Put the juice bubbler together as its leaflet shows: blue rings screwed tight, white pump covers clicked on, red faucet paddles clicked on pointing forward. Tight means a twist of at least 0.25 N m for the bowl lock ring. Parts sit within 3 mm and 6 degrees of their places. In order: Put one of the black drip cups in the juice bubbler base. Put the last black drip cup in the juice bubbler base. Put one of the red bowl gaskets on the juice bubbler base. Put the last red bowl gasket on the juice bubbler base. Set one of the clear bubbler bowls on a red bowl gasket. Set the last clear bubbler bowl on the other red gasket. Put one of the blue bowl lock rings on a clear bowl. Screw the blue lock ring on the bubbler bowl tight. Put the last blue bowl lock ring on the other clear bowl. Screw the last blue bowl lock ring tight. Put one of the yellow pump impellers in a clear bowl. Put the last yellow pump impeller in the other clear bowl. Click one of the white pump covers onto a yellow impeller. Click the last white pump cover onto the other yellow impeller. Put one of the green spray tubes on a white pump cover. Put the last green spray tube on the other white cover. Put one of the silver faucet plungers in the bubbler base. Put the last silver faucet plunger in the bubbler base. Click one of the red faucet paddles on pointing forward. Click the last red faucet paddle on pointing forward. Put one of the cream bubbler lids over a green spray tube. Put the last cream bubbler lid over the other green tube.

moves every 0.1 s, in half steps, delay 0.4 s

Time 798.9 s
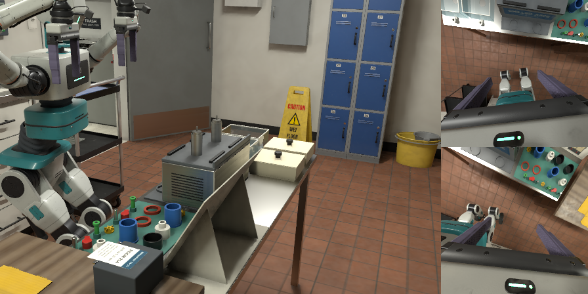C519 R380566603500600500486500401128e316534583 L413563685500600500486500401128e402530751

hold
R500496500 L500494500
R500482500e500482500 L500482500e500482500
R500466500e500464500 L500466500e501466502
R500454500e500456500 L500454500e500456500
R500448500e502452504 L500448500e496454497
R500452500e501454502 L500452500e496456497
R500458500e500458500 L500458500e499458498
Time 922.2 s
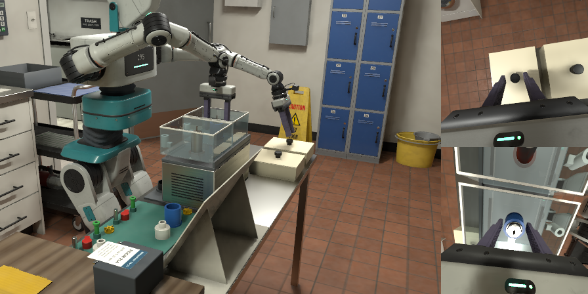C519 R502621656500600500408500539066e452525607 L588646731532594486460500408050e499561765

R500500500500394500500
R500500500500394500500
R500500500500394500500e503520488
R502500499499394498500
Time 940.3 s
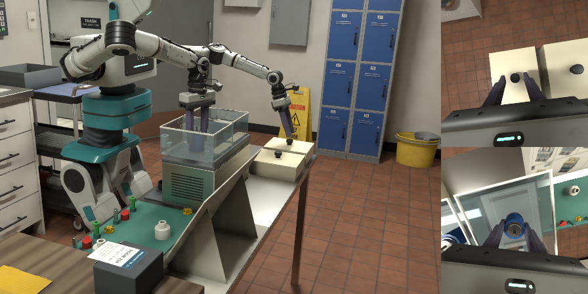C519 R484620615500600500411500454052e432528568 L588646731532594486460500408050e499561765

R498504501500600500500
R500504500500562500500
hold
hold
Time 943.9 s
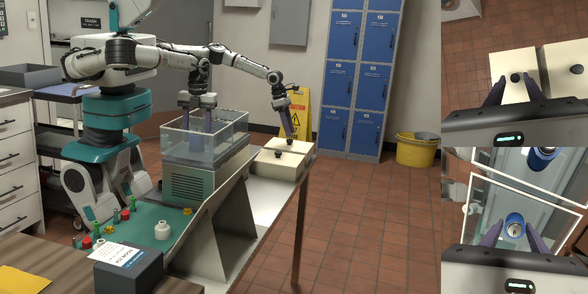C519 R484620615499600500600501499063e432539563 L588646731531594486460500408050e499561765

R500502500500394500500e498510495
R500500500502394499500
R500500500500394500500e499504498
R500500500500394500500
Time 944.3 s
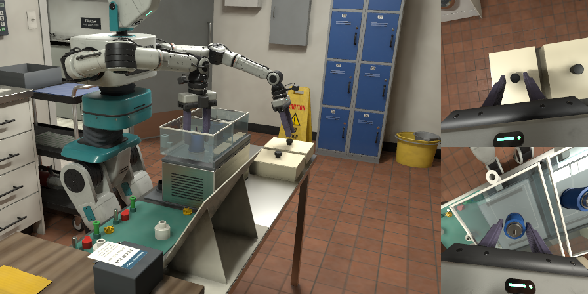C519 R484620615500600500569500572063e432542563 L588646731531594486460500408050e499561765

R501500502500394500500
R500500500500408500500
R500500500500442500500e499502498
R500500500500474500500
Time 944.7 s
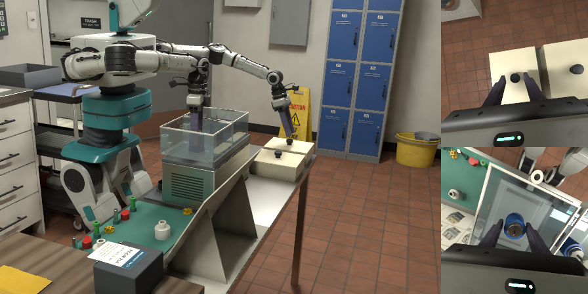C519 R484620616500600500485500599063e432544562 L588646731531594486460500408050e499561765

R500500500500490500500
hold
hold
R500500500500502500477
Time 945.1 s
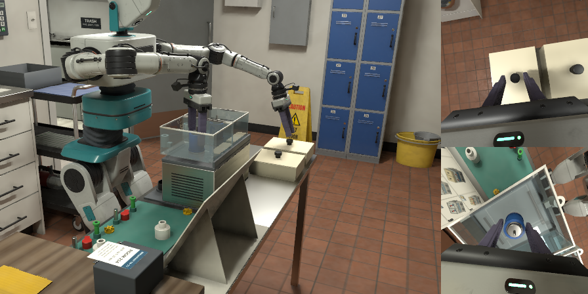C519 R484620615500600500449500586063e432545562 L588646731532594486460500408050e499560765

hold
hold
hold
hold
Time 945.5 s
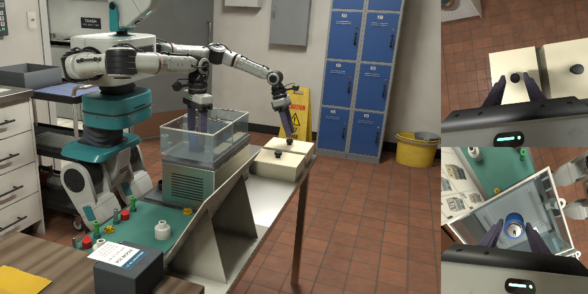C519 R484620615500600500449500586063e432545562 L588646731531594486460500408050e499561765

hold
hold
hold
R500500500500546500500
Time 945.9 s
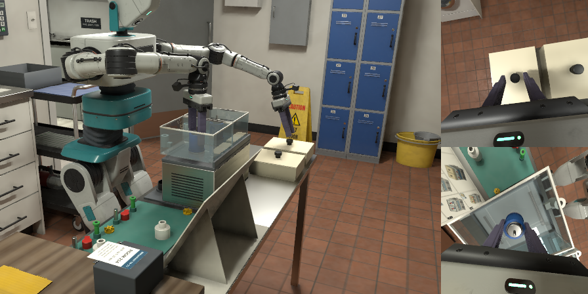C519 R484620615500600500449500586052e432545562 L588646731531594486460500408050e499561765

R500500500500592500500e498492501
R500500500500606500500
R500500500500606500500e499486503
R500500500500608500500
R500500500500608500500
R500500500500608500500e498490501
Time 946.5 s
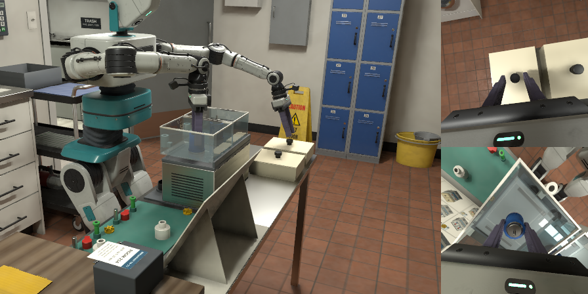C519 R484620615500600500501500600052e432544562 L588646731531594486460500408050e499561765

R499500498500608500500
R499500498500608500500e500486504
R499500498498608501500
R499500498498608501500
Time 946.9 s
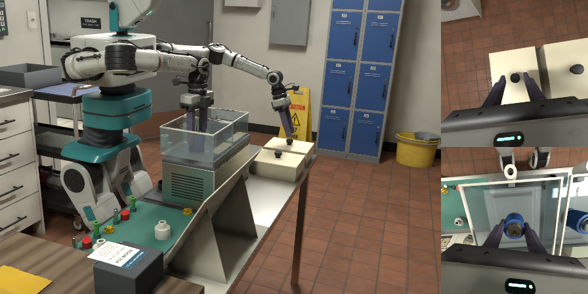C519 R484620616500600500574500567052e432542563 L588646731531594486460500408050e499561765

R499500498498608501500e500486504
R499500498498608501500
R499500498498608501500e501484506
R499500498499608503500
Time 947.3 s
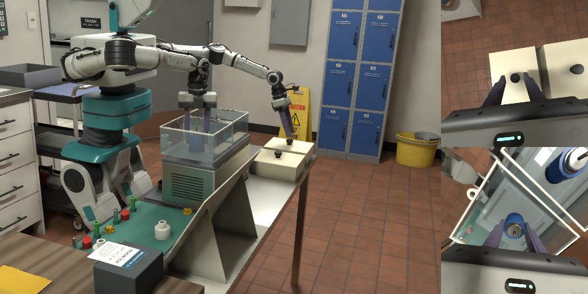C519 R484620616500600500598500481052e432540563 L588646731531594486460500408050e499561765

R497500499499606503500e501484506
R497500499499606503500
R497500499499608503500
R497500499501608502500e501482508
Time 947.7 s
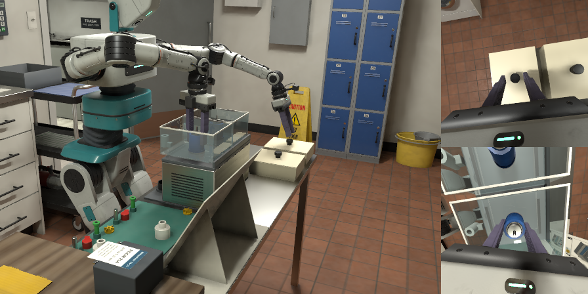C519 R484621616500600500553500415052e432537564 L588646731531594486460500408050e499561765

R497500499501608502500
R497500499501608502500
R498500501501608502500e500482511
R498500501501608502500
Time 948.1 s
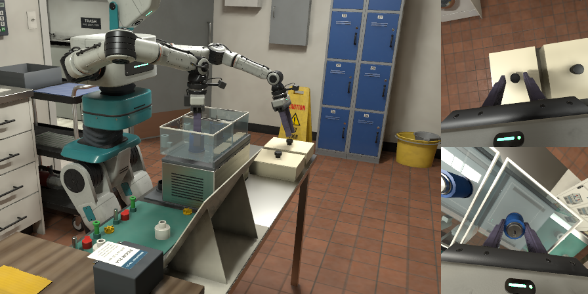C519 R484621615500600500484500401052e432533565 L588646731531594486460500408050e499561765

R498500501501608502500e500480511
R498500501501608502500
R498500501501608502500e501480513
R498500501501608502500
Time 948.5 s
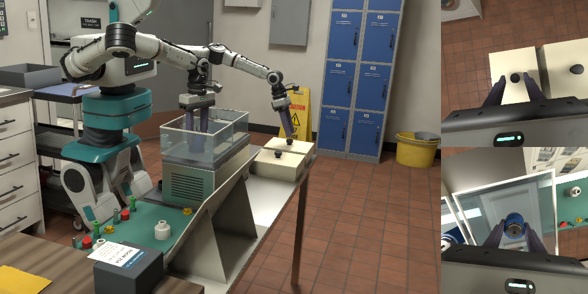C519 R484621615500600500417500444052e432529567 L588646731531594486460500408050e499561765

R498500501501600502500e499480513
R500500500501562502500
hold
hold
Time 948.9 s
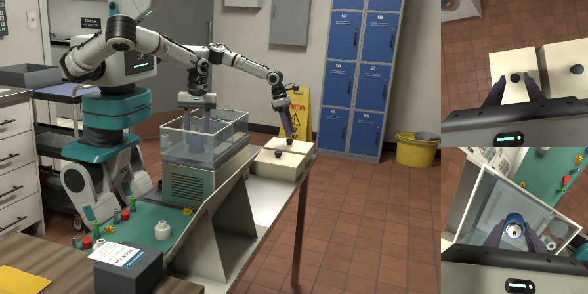C519 R484621615500600500405500532052e432524570 L588646731531594486460500408050e499561765

hold
R500500500501500502514
R500500500501500502511
hold
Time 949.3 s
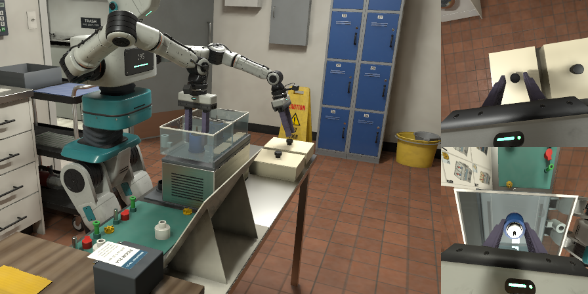C519 R484621615500600500413500549052e432523572 L588646731532594486460500408050e499561765

hold
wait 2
R498500501500476500500
R498500501502434499500
R500500500502404499500e499518487
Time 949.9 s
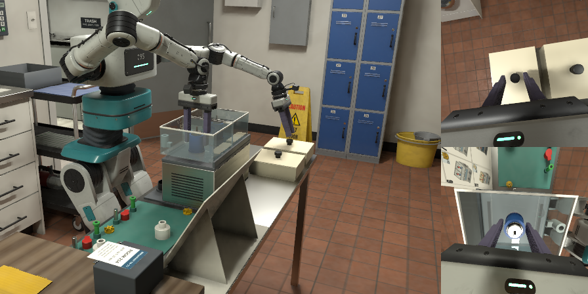C519 R484621615499600500413499549063e432523571 L588646731532594486460500408050e499561765

R502500499500394500500
R500500500500394500500
R500500500500394500500e501522488
R500502500500394500500
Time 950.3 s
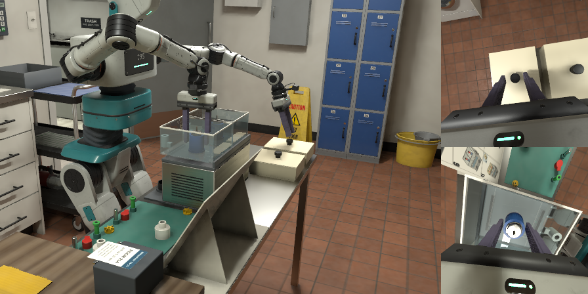C519 R484621615500600501400500508063e432525569 L588646731531594486460500408050e499561765

R500500500500394500500e501514493
R500500500500394500500
R500500500500394500500
R500502500500414500500e500512496
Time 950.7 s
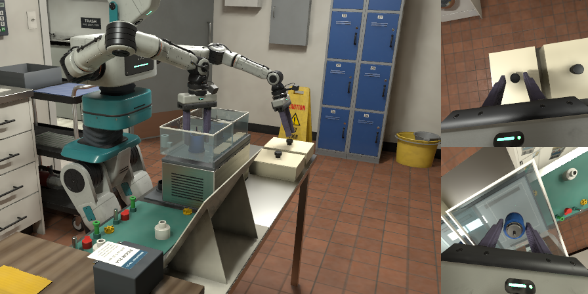C519 R484621616499600500426500433063e432530567 L588646731532594486460500408050e499561765

R500500500500450500500
R500498500500478500500
hold
hold
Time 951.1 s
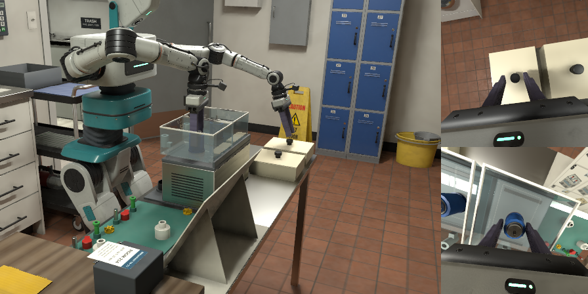C519 R484621615500600500492500400063e432534565 L588646731531594486460500408050e499561765

R500500500500500500477
hold
hold
hold
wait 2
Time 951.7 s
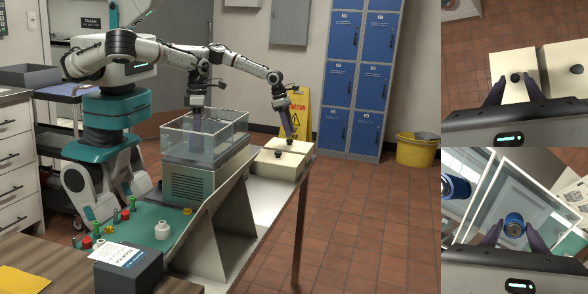C519 R484621615500600500502500400063e432534565 L588646731532594486460500408050e499561765

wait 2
R500500500500546500500
R500502500500590500500e498484505
R500502500500604500500
R500502500500602500500
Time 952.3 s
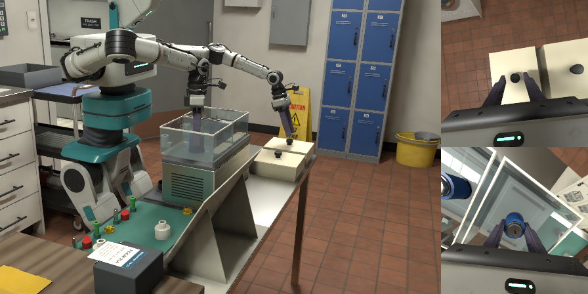C519 R484621615500600500502500400052e432534565 L588646731532594486460500408050e499561765

R499502498500590500500e500484509
R499500498500574500500
R499500498498558501500
R499500498498546501500
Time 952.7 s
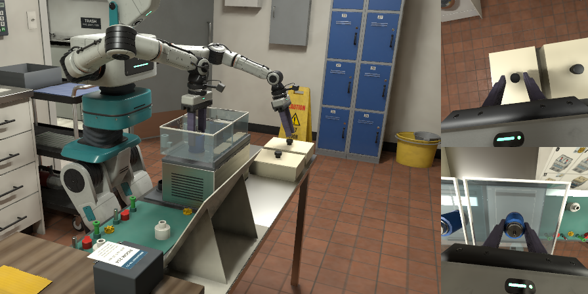C519 R484621616500600500429500430052e432531566 L588646731532594486460500408050e499561765

R499500498498536501500
R499500498498528501500
R499500498498518501500
R499500498500510500500
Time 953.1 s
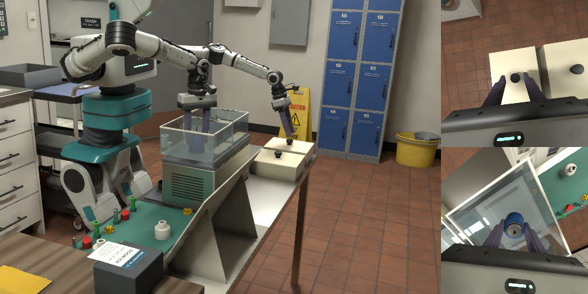C519 R484621616500600500406500465052e432528568 L588646731531594486460500408050e499561765

hold
hold
R499500498500506500514
hold
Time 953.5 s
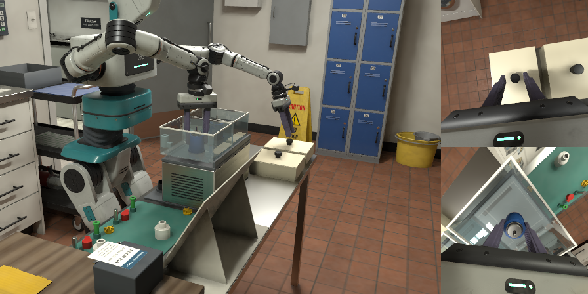C519 R484621616500600500404500472052e432528568 L588646731531594486460500408050e499561765

hold
hold
hold
hold
hold
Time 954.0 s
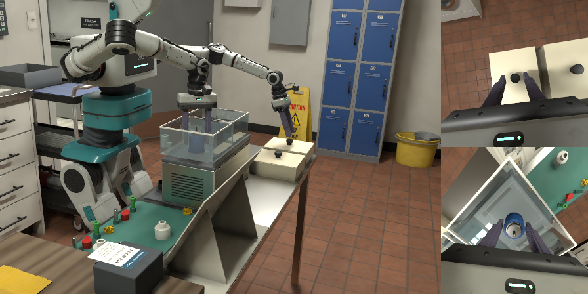C519 R484621615500600500403500474066e432528568 L588646731532594486460500408050e499561765

R500472500
R500440500500500500478e486470504
R500412500500498500500e479460507
R497396499500494500500e474460505
R485406485501484502500e466470493
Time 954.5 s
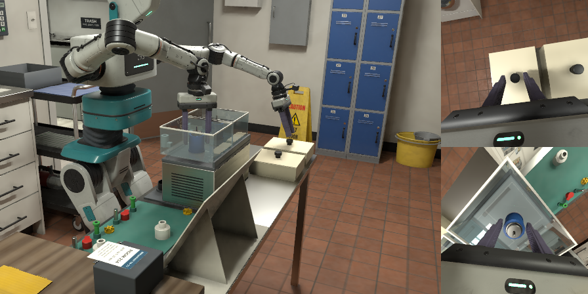C519 R484620615500600500403500475066e431527568 L588646731531594486460500408050e499561765

R469430468501472502500
R444466442498462501500
R424498420498452501500
R416520412501446502500
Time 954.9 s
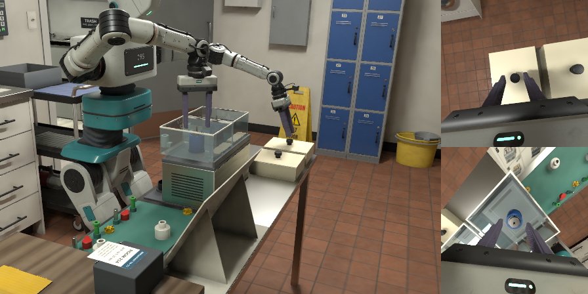C519 R484600615500600500404501471045e425519568 L588646731531594486460500408050e499561765

R416534412501442502500e400550441
R417546414498440501500e398558451
R417550414498438501500e395566461
R417554414499438503500
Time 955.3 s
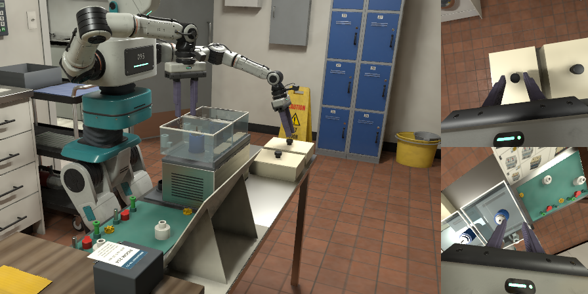C519 R468596598500600501421501439044e407524554 L588646731531594486460500408050e499561765

R419556415498436501500
R421562419498436501500
R422568421496438502500
R425574424496438502500
